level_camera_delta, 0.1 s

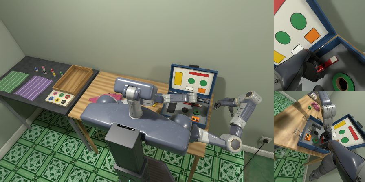R 488 1096 751, 0 100 0, -79 0 61, 96, tips 15 -12 123, 21 106 124, 4 106 125, -13 107 122, -28 104 102. L 328 1212 926, -1 100 3, -35 2 -94, 16, tips 15 -25 124, 15 -69 126, 7 -43 72, -10 -42 64, -22 -40 58. Base. Camera 1250, -7 74 67, 99 10 0

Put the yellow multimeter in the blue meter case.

R500500500t500500500 L500498499500500500501t500500500i500500500m500500501r500501501l501500501 B500500500
